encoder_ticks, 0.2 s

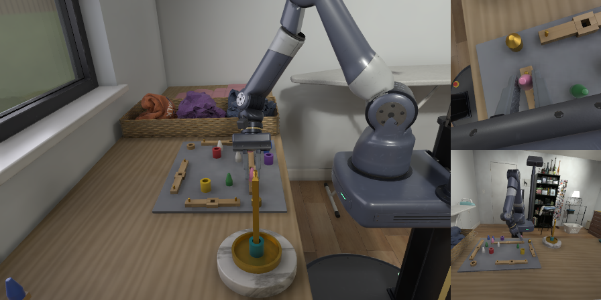R joints 20 42 106 42 53 38, 413 1 59, 0 57 -82, 100 1 0, 20. Torso joints 479. Camera 422 775 524, 8 -89 -44, -100 -6 -5
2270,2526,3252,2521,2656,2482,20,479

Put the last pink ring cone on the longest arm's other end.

2246,2530,3265,2542,2629,2477,10,479
